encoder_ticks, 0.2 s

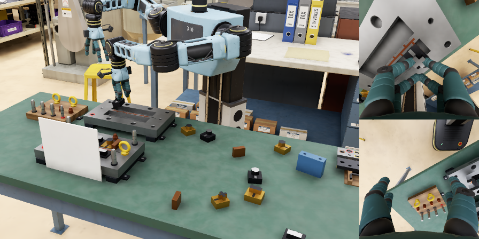R joints 64 112 -57 130 -78 91 111, 303 -422 217, 0 0 -100, 0 100 0, 112, tips 19 -66 131, 19 66 131, -19 66 131, -19 -66 131. L joints 85 -12 -95 80 -90 83 -13, 326 -166 107, -9 -4 -99, -26 -96 6, 10, tips 18 13 130, 19 -14 129, -19 -5 127, -19 5 128. Torso joints 741. Base. Camera 1056 1126 717, -56 -70 -44, -78 62 1
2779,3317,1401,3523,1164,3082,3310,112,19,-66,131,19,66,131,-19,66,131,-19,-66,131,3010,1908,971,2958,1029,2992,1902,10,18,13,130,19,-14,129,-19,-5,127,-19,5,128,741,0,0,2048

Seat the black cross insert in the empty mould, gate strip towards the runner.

2779,3318,1400,3523,1165,3081,3309,112,19,-66,131,19,66,131,-19,66,131,-19,-66,131,3008,1900,970,2953,1024,2985,1904,0,18,-8,121,19,17,109,-19,20,111,-19,-20,111,742,0,0,2048
